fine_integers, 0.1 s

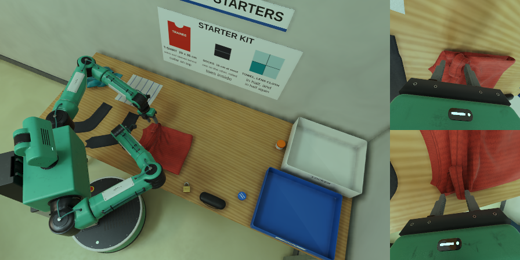R 381 140 893, 22 -16 -96, 76 -59 27, 48. L 531 316 891, 23 -19 -96, 75 -59 30, 48. Base. Camera 508 -555 2303, 17 45 -88, 95 -30 3
38097,14036,89263,25949,12815,1840,4843,53071,31619,89050,25728,12550,1762,4810,0,0,0

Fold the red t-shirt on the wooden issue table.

38330,14118,90503,27078,13367,981,5643,53034,31454,90263,26926,13135,945,5610,-8,5,4
